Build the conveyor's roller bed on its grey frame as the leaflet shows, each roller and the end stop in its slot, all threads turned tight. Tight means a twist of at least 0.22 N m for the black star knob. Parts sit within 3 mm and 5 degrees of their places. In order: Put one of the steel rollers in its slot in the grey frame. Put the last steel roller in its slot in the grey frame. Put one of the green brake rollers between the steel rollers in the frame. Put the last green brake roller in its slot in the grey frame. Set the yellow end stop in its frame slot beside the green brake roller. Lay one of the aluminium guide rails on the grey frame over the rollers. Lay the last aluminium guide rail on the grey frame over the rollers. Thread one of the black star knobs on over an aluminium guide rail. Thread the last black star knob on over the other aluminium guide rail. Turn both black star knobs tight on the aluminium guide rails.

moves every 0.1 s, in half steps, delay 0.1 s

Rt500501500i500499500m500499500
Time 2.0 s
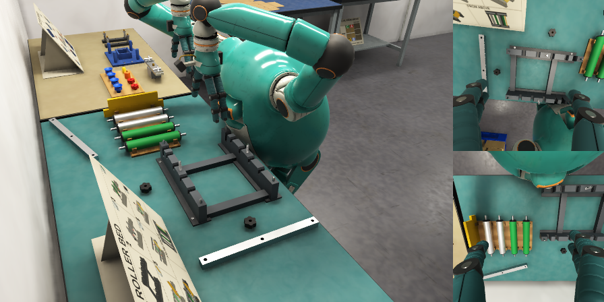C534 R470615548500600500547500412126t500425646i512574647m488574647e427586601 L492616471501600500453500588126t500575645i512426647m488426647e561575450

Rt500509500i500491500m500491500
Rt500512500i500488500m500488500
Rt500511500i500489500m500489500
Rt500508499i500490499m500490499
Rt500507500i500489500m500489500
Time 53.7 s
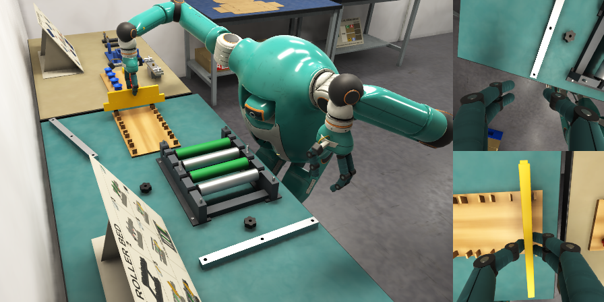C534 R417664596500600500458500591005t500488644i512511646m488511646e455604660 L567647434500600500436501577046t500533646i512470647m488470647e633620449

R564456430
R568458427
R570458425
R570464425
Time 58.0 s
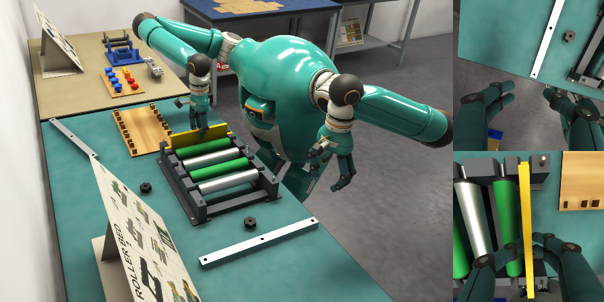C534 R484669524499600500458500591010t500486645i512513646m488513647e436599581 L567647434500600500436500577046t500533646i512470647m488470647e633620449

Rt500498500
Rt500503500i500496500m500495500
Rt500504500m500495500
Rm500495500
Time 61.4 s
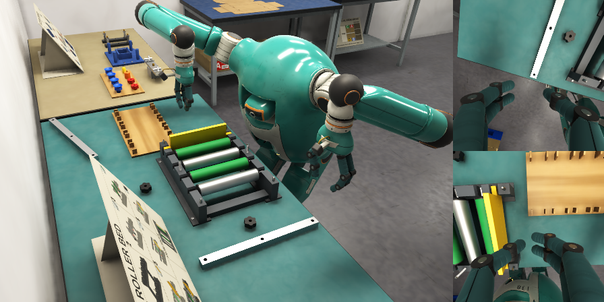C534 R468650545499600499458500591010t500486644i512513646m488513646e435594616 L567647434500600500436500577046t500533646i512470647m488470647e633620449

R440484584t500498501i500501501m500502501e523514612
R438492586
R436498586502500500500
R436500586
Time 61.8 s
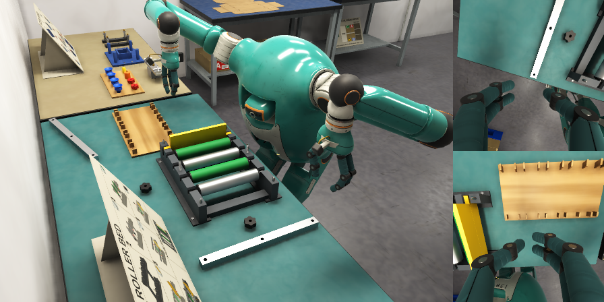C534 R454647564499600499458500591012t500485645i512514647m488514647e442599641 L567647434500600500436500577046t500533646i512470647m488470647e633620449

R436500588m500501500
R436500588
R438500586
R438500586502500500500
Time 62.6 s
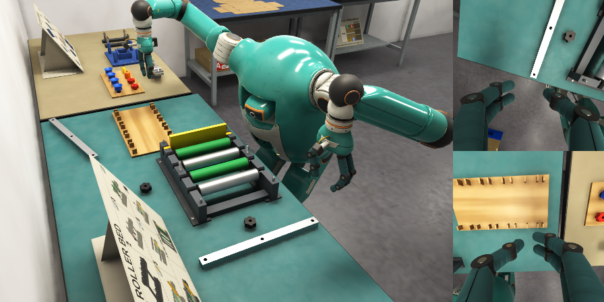C534 R428647600500600500458500591013t500484645i512515647m488515647e462605667 L567647434500600500436500577046t500533646i512470647m488470647e633620449

R490500514
hold
hold
Lt500495500i500504500m500504500
Lt500495499i500503499m500503499
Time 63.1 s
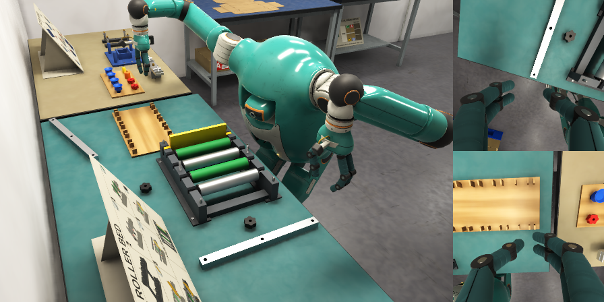C534 R426647603500600500458500591013t500484645i512515647m488515647e462606667 L567647434500600500436500577046t500533646i512470647m488470647e633620449

Lt500486496i500511497m500511497e505494503
Lt500496499i500503499m500503499
Lt500489497i500508498m500508498
Lt500505502i500497502m500497502
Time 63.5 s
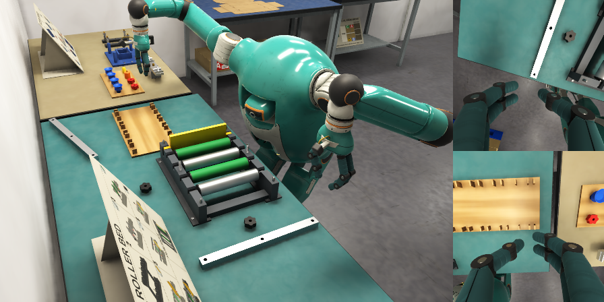C534 R426647603500600500458500591013t500484645i512515647m488515647e462605667 L567647434500600500436501577029t500523644i512477645m488477645e634619450

hold
hold
hold
hold
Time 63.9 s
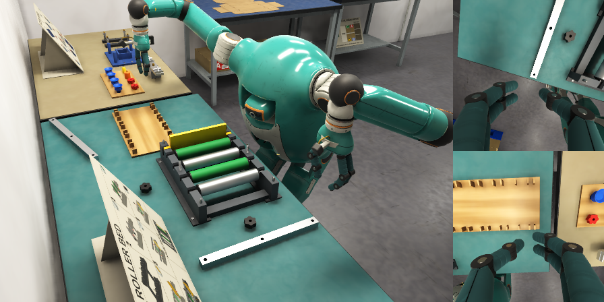C534 R426647603500600500458500591013t500484645i512515647m488515647e462605667 L567647434500600500436500577036t500527645i512474647m488474647e634619450

L498502498502500502500
L496504499
L494506499
L490508498502502500500e493502495
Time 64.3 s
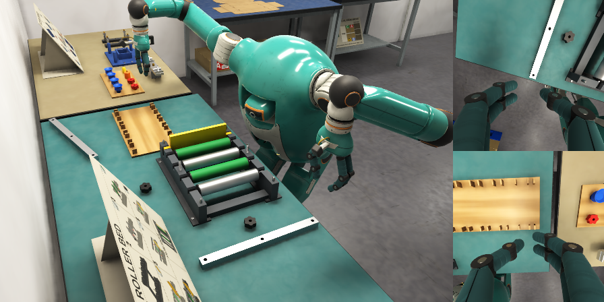C534 R426647603500600500458500591013t500484645i512515647m488515647e462605667 L567648434500600501436499577036t500527645i512474647m488474647e633619450

L487510496502504502500e491506493
L485512496503504504500e493506495
L483516496e491508493
L481516495502502502500e486510490
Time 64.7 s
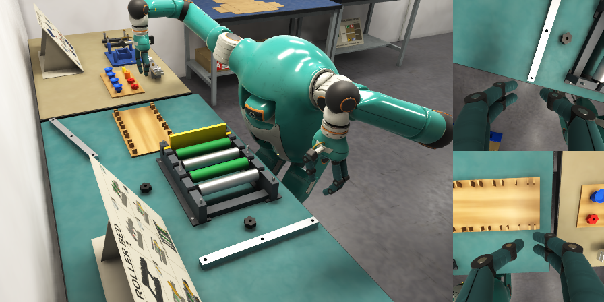C534 R426647603500600500458500591013t500484645i512515647m488515647e462606667 L563651433498600503438497578036t500527645i512474647m488474647e631620448

L477516493505504503500e486508490
L475518494505504503500e486508490
L475518496502504502500e484512488
L473518496502506502500e480510487
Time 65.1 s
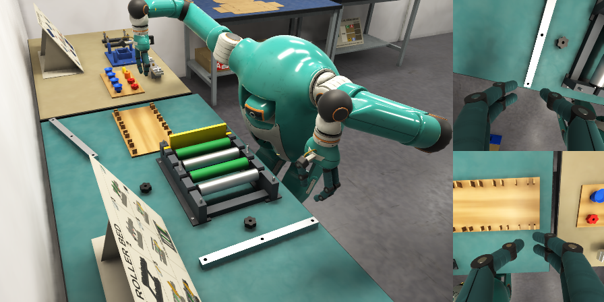C534 R426647603500600500458500591013t500484645i512515647m488515647e462605667 L558655432497600506440494580036t500527645i512474647m488474647e628622446

L469518495505506503500e478506487
L467520495503506504500e476502487
L467518495502506502500e478506487
L467516495502506502500
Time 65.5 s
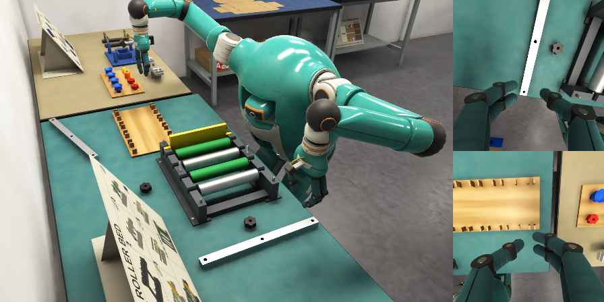C534 R426647603500600500458500591013t500484645i512515647m488515647e462605667 L551659431496600508444491583036t500527645i512474647m488474647e623622443

L467518495500506502500
L467516495500506502500e476496489
L469516495500506500500e474490490
L469512495498506500500e474494490
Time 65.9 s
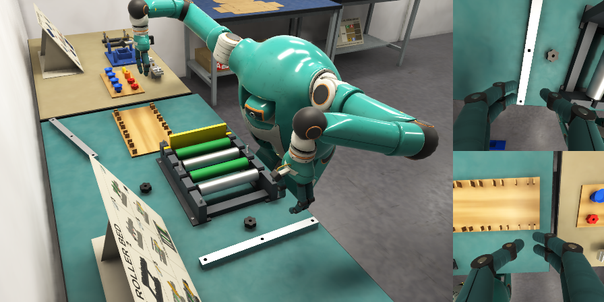C534 R426647603500600500458500591013t500484645i512515647m488515647e462606667 L544663430496600509448490585036t500527645i512474647m488474647e617622440

L471512494498506500500e474490492
L473512494498506500500e477486493
L474508492498506500500e479482495
L476506491498506500500e479484495
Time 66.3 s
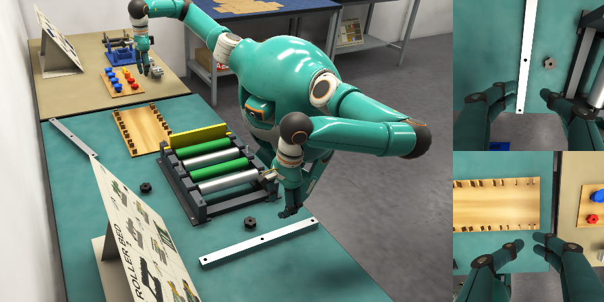C534 R426647603500600500458500591013t500484645i512515647m488515647e462606667 L537665429497600508453492588036t500527645i512474647m488474647e611620438

L479506493496504501500e483486496
L481506493496504499500e481484497
L482502491496504499500e486482498
L486502490496502499500e486486498
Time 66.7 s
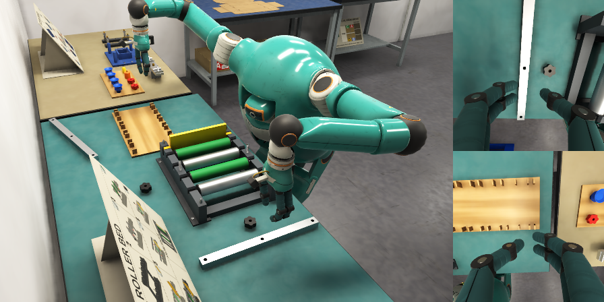C534 R426647603500600500458500591013t500484645i512515647m488515647e462605667 L533666427498600505456494589036t500527645i512474647m488474647e607616438

L489502492496502499500e490486500
L491502493496502499500e490486500
L493500493496502499500e492482501
L493500493e494486501
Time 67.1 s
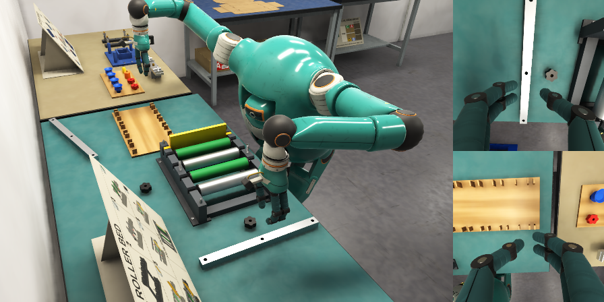C534 R426647603500600500458500591013t500484645i512515647m488515647e462605667 L531667425499600503457497590036t500527645i512474647m488474647e605614437

L495500493498502500500e496492501
L497500492498502498500e496492501
L497500494498500498500e496492501
L498498498498500500500
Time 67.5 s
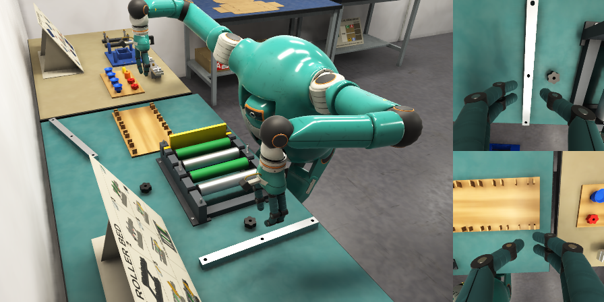C534 R426647603500600500458500591013t500484645i512515647m488515647e462606667 L530667423500600501458499591036t500527645i512474647m488474647e603611437

L498500498
hold
L500500500
hold
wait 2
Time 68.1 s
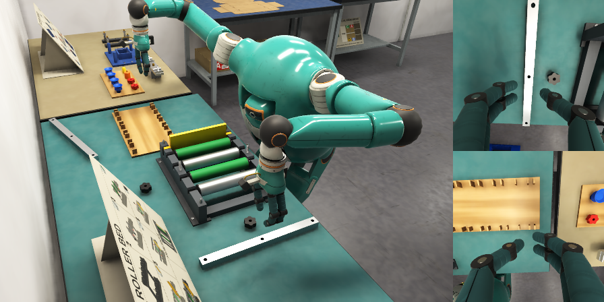C534 R426647603500600500458500591013t500484645i512515647m488515647e462605667 L530666423500600500458500591036t500527645i512474647m488474647e603611437

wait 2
L500512500
L500526502
L500546502
L500560502
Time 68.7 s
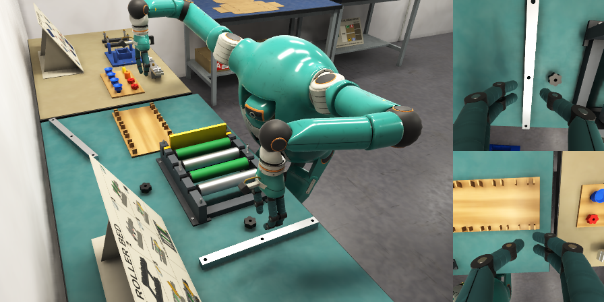C534 R426647603500600500458500591013t500484645i512515647m488515647e462605667 L530672424500600500458500591036t500527645i512474647m488474647e604612437

L500566502500502498500
L500566502
L500558502
L500544500498500502500
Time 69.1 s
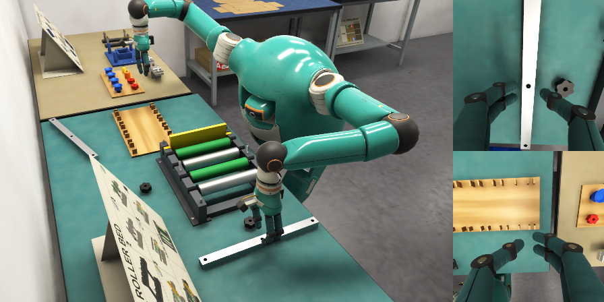C534 R426647603500600500458500591013t500484645i512515647m488515647e462605667 L530686424501600500459500591036t500527645i512474647m488474647e603617436

L500530500
L500520500
L500510500
hold
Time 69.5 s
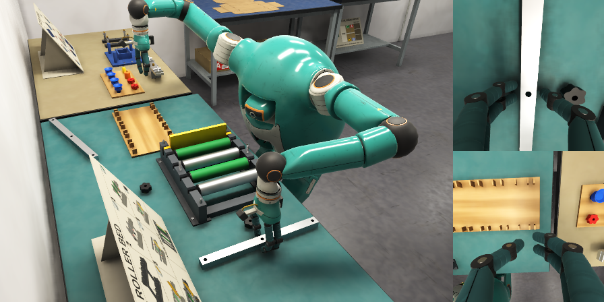C534 R426647603500600500458500591013t500484645i512515647m488515647e462605667 L530691424500600500459500591036t500527645i512474647m488474647e603618436

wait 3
Lt500495500i500505500m500505500
hold
Lt500495500i500505500m500505500
Lt500495500i500506500m500505500
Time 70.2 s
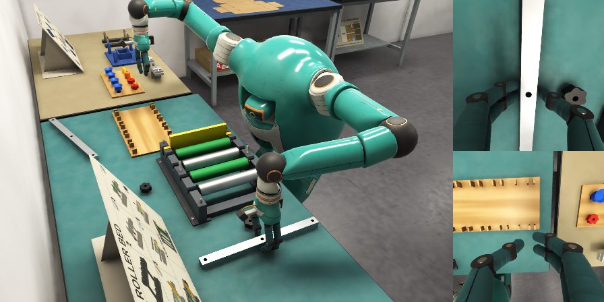C534 R426647603500600500458500591013t500484645i512515647m488515647e462605667 L530691424500600500459500591030t500524645i512477647m488477647e603618436

Lt500495500i500505500m500505500
Lt500495500i500506500m500505500
Lt500501500i500501500m500502500
Lt500489496i500509497m500509497
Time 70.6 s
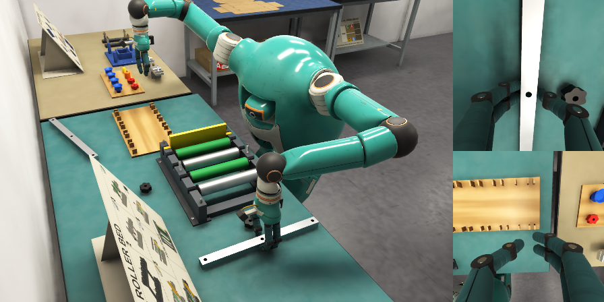C534 R426647603500600500458500591013t500484645i512515647m488515647e462605667 L530691424500600500459500591021t500520646i512482647m488482647e603618436

Lt500477489i500518492m500518492
Lt500469483i500525488m500524489
L498496500
L498486500
L492470503500504500500m500524489e496484503
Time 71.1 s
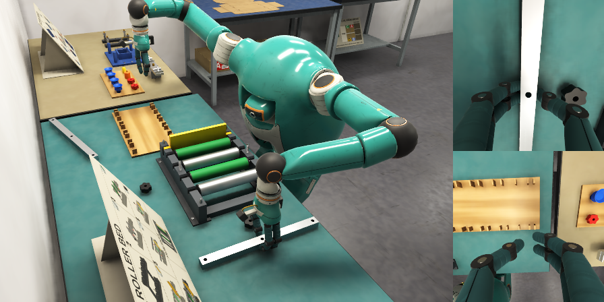C534 R426647603500600500458500591013t500484645i512515647m488515647e462606667 L530690424500600500459500591018t500518644i512483646m488483646e603618436

L485454508500510500500t500471485
L474444514500518500500
L463442520500526500500
L455442523500532500500
